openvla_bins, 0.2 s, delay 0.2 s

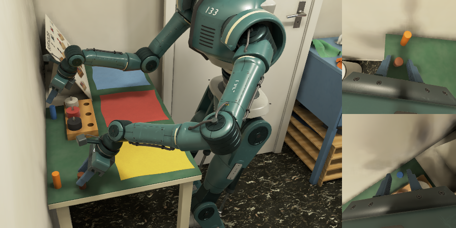R -459 -66 1334, -55 67 49, 8 -55 83, 42. L -273 189 1058, -64 68 37, -13 -57 81, 44. Base. Camera 1583, 4 -83 -55

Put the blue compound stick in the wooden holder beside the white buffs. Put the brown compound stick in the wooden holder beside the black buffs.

127 133 131 128 128 128 97 128 128 128 128 128 128 101 128 128 128
